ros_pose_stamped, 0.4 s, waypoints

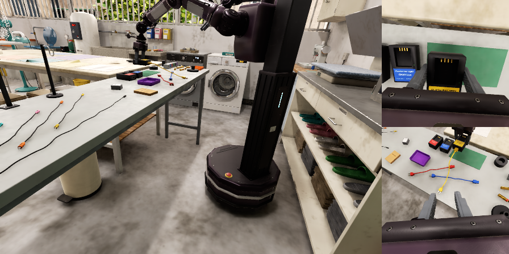R 380 187 1115, 13 66 -74, 98 -18 0, 36. L 568 565 890, 10 9 -99, 71 -71 0, 65. Camera -799 895 1051, 79 -44 -43, -46 -88 6
right_pose: {position: {x: 0.3802, y: 0.1871, z: 1.1152}, orientation: {x: -0.716, y: -0.596, z: -0.279, w: 0.230}}
right_gripper: {position: 0.0360}
left_pose: {position: {x: 0.5682, y: 0.5655, z: 0.8905}, orientation: {x: -0.921, y: -0.383, z: -0.062, w: 0.025}}
left_gripper: {position: 0.0648}

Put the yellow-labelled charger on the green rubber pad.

right_pose: {position: {x: 0.3800, y: 0.1870, z: 1.1153}, orientation: {x: -0.717, y: -0.596, z: -0.279, w: 0.230}}
left_pose: {position: {x: 0.5727, y: 0.5684, z: 0.8316}, orientation: {x: -0.921, y: -0.384, z: -0.064, w: 0.023}}
left_gripper: {position: 0.0498}
